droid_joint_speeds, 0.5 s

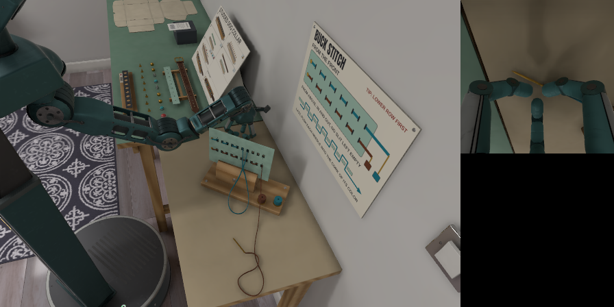R joints 37 51 69 32 -94 134, 573 -296 21, 0 -1 -100, -95 -32 0, 17, tips 0 -16 136, 15 8 137, -15 8 137. Torso joints 505. Base. Camera -194 -753 889, 56 37 -74, 59 -81 4

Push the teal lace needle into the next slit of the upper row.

[0.03, 0.21, -0.38, 0.29, -0.37, -0.76, 0.89, 0.000, 0.000, 0.000, 0.000, 0.000, 0.000, 0.000, 0.000, 0.000, 0.000, 0.000, 0.000, 0.000]
